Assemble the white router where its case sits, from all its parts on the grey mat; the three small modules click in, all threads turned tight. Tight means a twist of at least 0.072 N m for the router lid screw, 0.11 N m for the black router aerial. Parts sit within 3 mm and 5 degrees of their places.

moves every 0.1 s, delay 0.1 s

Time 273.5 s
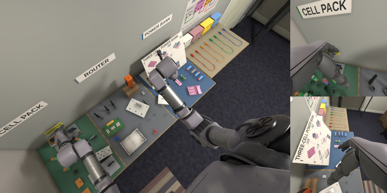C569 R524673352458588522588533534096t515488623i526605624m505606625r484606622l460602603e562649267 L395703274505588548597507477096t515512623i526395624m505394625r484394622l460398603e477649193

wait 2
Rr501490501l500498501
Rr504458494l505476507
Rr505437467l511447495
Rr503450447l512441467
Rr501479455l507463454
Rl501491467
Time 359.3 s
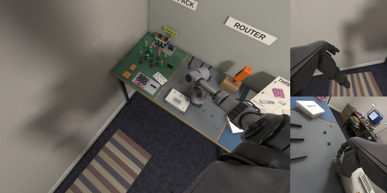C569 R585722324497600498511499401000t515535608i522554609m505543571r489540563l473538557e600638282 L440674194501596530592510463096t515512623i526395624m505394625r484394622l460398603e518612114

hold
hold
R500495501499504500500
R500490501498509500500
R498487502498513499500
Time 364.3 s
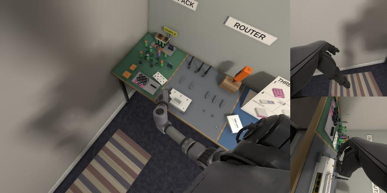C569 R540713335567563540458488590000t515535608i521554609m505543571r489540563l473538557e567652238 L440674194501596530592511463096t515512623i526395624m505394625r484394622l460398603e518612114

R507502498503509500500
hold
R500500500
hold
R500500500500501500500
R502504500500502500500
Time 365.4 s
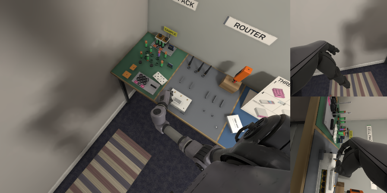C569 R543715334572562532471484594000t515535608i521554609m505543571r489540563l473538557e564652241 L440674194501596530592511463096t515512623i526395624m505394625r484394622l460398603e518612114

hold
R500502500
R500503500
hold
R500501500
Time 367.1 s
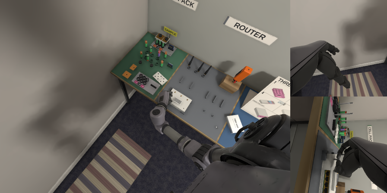C569 R543717333572562532471484594000t515535608i521554609m505543571r489540563l473538557e563653242 L440674194501596530592511463096t515512623i526395624m505394625r484394622l460398603e518612114

R497500497
R497501498
R497501498
R497500498
R499500498
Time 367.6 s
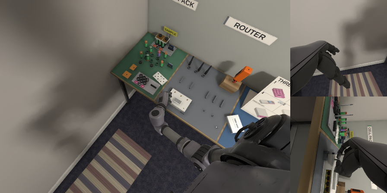C569 R541718332572562532471484594000t515535608i521554609m505543571r489540563l473538557e562652241 L440674194501596530592511463096t515512623i526395624m505394625r484394622l460398603e518612114

R501501499
R502501500
R501501501
hold
R499501501
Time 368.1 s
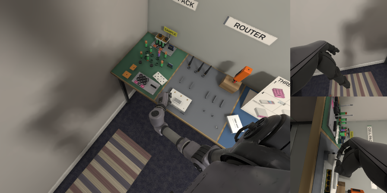C569 R541718332572562532471484594000t515535608i521554609m505543571r489540563l473538557e562652241 L440674194501596530592511463096t515512623i526395624m505394625r484394622l460398603e518612114

R499501500
R499501499
hold
R501501499
hold
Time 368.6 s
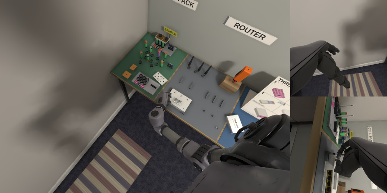C569 R541718332572562532471484594000t515535608i521554609m505543571r489540563l473538557e562652241 L440674194501596530592511463096t515512623i526395624m505394625r484394622l460398603e518612114

hold
hold
Ri500499500
Rt500501500
Rt500499500i500501500
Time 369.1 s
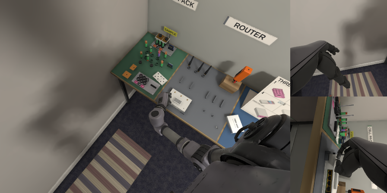C569 R541719332572562532471484594000t515535608i522554609m505543571r489540563l473538557e562652241 L440674194501596530592511463096t515512623i526395624m505394625r484394622l460398603e518612114

hold
Rt500498500i500501500
Ri500502500
Rt500497500i500505500m500500501r500500501l500500501
Ri500505500m500500502r500500502l500500502
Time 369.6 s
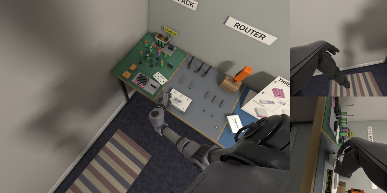C569 R541719332572562532471484594001t515533609i522556610m505543571r489540563l473538557e562652241 L440674194501596530592511463096t515512623i526395624m505394625r484394622l460398603e518612114

Rt500499500m500500503r500500502
Ri500502500r500500502
R499499500l500500501
R496494499
R493489497
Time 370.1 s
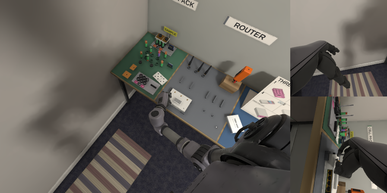C569 R541718332572562532471484594006t515532609i522561610m505543574r489540566l473538559e562652241 L440674194501596530592511463096t515512623i526395624m505394625r484394622l460398603e518612114

R494485497
R498485499
R500489500
hold
hold
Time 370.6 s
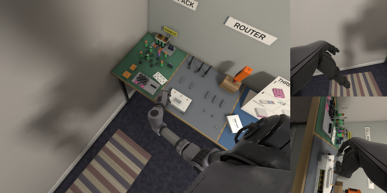C569 R539712331572562532471484594006t515532609i522561610m505543574r489540566l473538559e561652238 L440674194501596530592511463096t515512623i526395624m505394625r484394622l460398603e518612114

hold
R505498497499497500500t500499500i500501500
R511495494497494500500
R518497490494490500500
R521499488491487501500
R522500488490485501500
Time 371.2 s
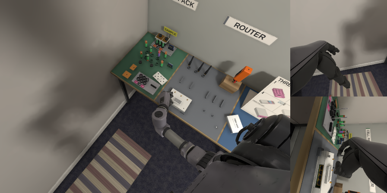C569 R543711329569563535464488592007t515531608i522562610m505543574r489540566l473538559e568651233 L440674194501596530592510463096t515512623i526395624m505394625r484394622l460398603e518612114

R522500488489485501500
R522501488489485501500
R522501488488486501500
R522501489487487501500
R521501489487487502500
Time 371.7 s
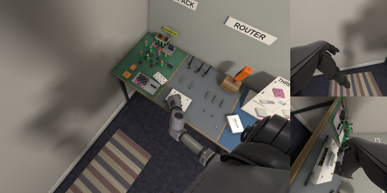C569 R554712323558572538441505581007t515531608i522562610m505543574r489540566l473538559e586646225 L440674194501596530592510463096t515512623i526395624m505394625r484394622l460398603e518612114

R521501489486487502500
R522501489486487502500
R522501489486488502500
R522502489486488502500
R521502489485488503500
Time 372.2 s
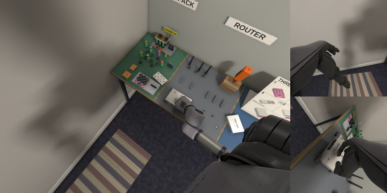C569 R565712317547582532424520562007t515531608i522562610m505543574r489540566l473538559e604639226 L440674194501595530592510463096t515512623i526395624m505394625r484394622l460398603e518612114

R521502490485488503500
R522501490485488503500
R521502489486489504500
R521502489486489504500
R521502489486489504500
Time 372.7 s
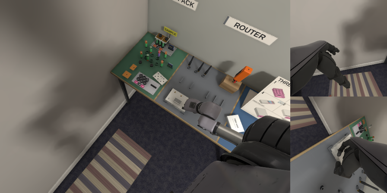C569 R575714311537591519412528537007t515531608i522562610m505543574r489540566l473538559e625625239 L440674194501595530592510463096t515512623i526395624m505394625r484394622l460398603e518612114

R521502490486488504500
R522502489486488504500
R522503489486488505500
R521503489487488505500
R520503489488488505500
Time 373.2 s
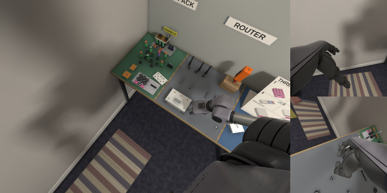C569 R586715304528596504404527511007t515531608i522562610m505543574r489540566l473538559e638608259 L440674194501595530592510463096t515512623i526395624m505394625r484394622l460398603e518612114

R521503488488487504500
R520503488489487504500
R520504488490487504500
R520504487490486504500
R520504487491485504500
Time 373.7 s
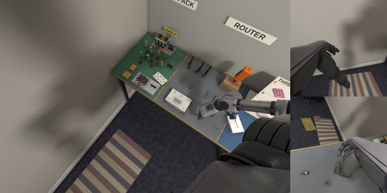C569 R596717298521597492403520484007t515531608i522562610m505543574r489540566l473538559e639599273 L440674194501596530592510463096t515512623i526395624m505394625r484394622l460398603e518612114

R519504488492485504500
R519505487493485504500
R518506487493485503500
R517506487495486502500
R515507489496488501500
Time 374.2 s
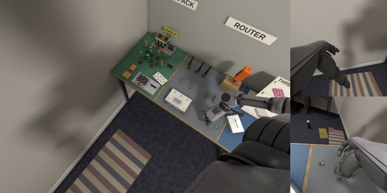C569 R606719291518597484410509457007t515531609i522562610m505543574r489540566l473538559e637603274 L440674194501596530592511463096t515512623i526395624m505394625r484394622l460398603e518612114

R512508492498491501500
R506506496499496500500
hold
hold
hold
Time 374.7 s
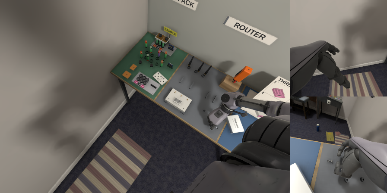C569 R611722288519597482417506445007t515531609i522562610m505543574r489540566l473538559e636608271 L440674194501596530592511463096t515512623i526395624m505394625r484394622l460398603e518612114

R505504496500499500500
R509508493
R508511493
R505512496
R502511498
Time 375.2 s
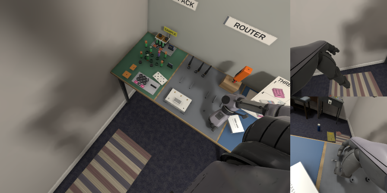C569 R614725286519597483417506445007t515531609i522562610m505543574r489540566l473538559e635610269 L440674193501596530592510463096t515512623i526395624m505394625r484394622l460398603e518612114

R501509499
R500505500
hold
hold
Rt500502500i500499500
Rt500505500i499495500
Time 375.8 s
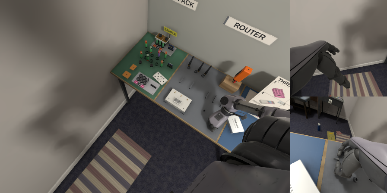C569 R614728285519597483417506445007t515531608i522562609m505543574r489540566l473538559e633614266 L440674194501596530593510463096t515512623i526395624m505394625r484394622l460398603e518612114

hold
Rt500504500i500495500
Ri500495500
Rt500502500i500495500
Rt500499500i500499500
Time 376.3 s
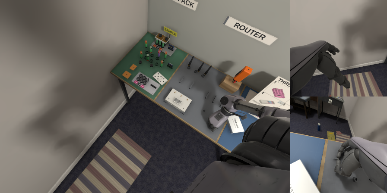C569 R614728285519597483417506445000t515536608i522555610m505543574r489540566l473538559e633614267 L440674194501596530592511463096t515512623i526395624m505394625r484394622l460398603e518612114

Rt500500499i500500499m500500499r500500499l500500499
Rm500500498r500500498l500500498
Rt500502499i500498499m500500497r500500497
hold
Rl500500499
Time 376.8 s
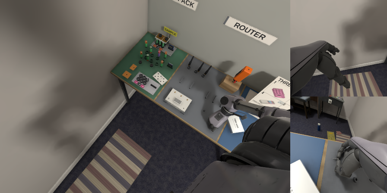C569 R614728285519597483417506445000t515536608i522555609m505544571r489540563l473538557e633614266 L440674194501596530592511463096t515512623i526395624m505394625r484394622l460398603e518612114

Rr500501499
hold
R500499500
R500498500
R501495500
R501492500
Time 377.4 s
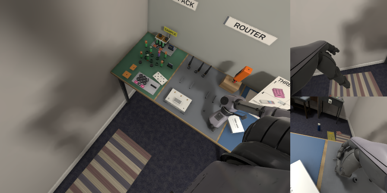C569 R614728285519597483417506445000t515536608i522555609m505543571r489541562l473538557e633614267 L440674194501596530592511463096t515512623i526395624m505394625r484394622l460398603e518612114

R500488501
R500487500
R500489500
R500492500
R499495500
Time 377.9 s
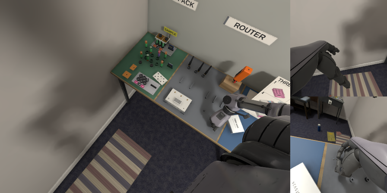C569 R614723285519597483417507444000t515536608i522555609m505543571r489541562l473538557e636607270 L440674194501596530592510463096t515512623i526395624m505394625r484394622l460398603e518612114

hold
hold
hold
R500490500
R501480500
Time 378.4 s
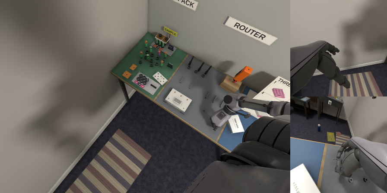C569 R614721285519597483417506445000t515536608i522555609m505543571r489541562l473538557e637605271 L440674193501596530592511463096t515512623i526395624m505394625r484394622l460398603e518612114

R502475501
R500478500
R499486499
hold
hold
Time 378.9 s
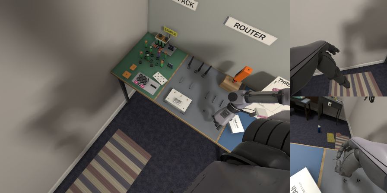C569 R614711285519597483417507444000t515536608i522555609m505543571r489541562l473538557e639590282 L440674194501595530592510463096t515512623i526395624m505394625r484394622l460398603e518612114

hold
B499501499
B494505490
B485514473
B475524454
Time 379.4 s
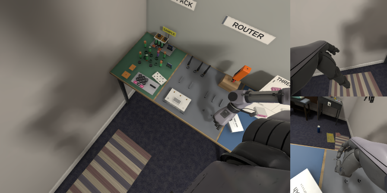C567 R611709288519597483416506446000t515536608i522555609m505543571r489541562l473538557e636588286 L436671200501595530592511462096t515512623i526395624m505394625r484394622l460398603e513610118

B467532441
B465534437
B467532441
R499500502 B473526450
B483516469
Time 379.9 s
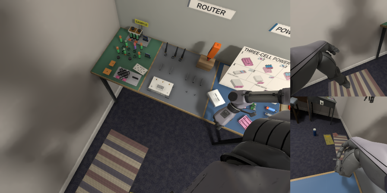C569 R615711283519597482416506446000t515536608i522555609m505543571r489541562l473538557e639590285 L440674194501596529592510462096t515512623i526395624m505394625r484394622l460398603e519612116

B493506487
hold
hold
hold
hold
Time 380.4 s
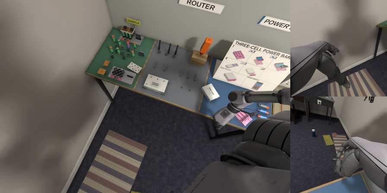C569 R615712286519597483417506444000t515536608i522555609m505543571r489541562l473538557e640591283 L441674193501596530593511464096t515512623i526395624m505394625r484394622l460398603e519613114

hold
R495498506502502496500
R490496512503504492500
R485497517505506489500
R483499519507507487500
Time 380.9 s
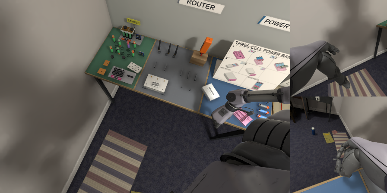C569 R612711289525595485416514448000t515536608i522555609m505543571r489541562l473538557e639589285 L441674193501596530593511464096t515512623i526395624m505394625r484394622l460398603e519613114

R481500520508509485500
R481501521508511485500
R481501522509512485500
R481501522509512486500
R481502522509512486500
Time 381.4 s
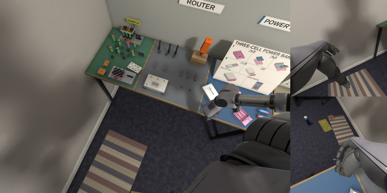C569 R604711300547588491416542467000t515536608i522554609m505543571r489541562l473538557e639597279 L441674193501596530593511464096t515512623i526395624m505394625r484394622l460398603e519613114

R481502522509512486500
R481502522510512487500
R482501522510512487500
R483502522510512488500
R482502522510513488500
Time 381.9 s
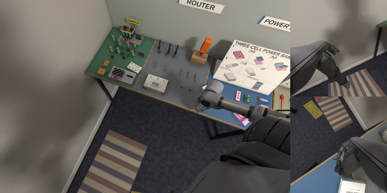C569 R595711311564576492423564493000t515536608i522554609m505543571r489541562l473538557e630619266 L441674193501596530593511464096t515512623i526395624m505394625r484394622l460398603e519613114

R483502521511513489500
R482502522511513489500
R481502521512512489500
R480502521512512490500
R480502519512512491500
